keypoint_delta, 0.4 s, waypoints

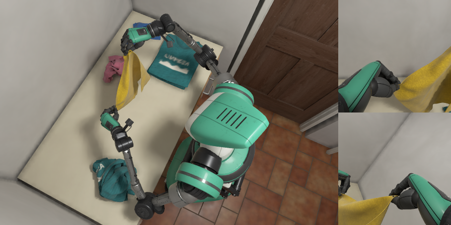R -176 931 640, -60 76 -26, -70 -65 -29, 0, tips 15 43 124, 22 50 125, 7 50 125, -12 47 122, -28 48 109. L -250 1113 441, 7 60 80, 90 30 -31, 0, tips 15 -43 124, 22 -49 125, 4 -48 126, -12 -47 121, -28 -49 109. Base. Camera 2187, 2 93 35, 100 -2 0

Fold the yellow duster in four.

R497527511506505510503507514t506537479i497478489m498490494r500501500l500500500 L492464501476531473478527475t505464480i497521489m502511494r500500500l500499500
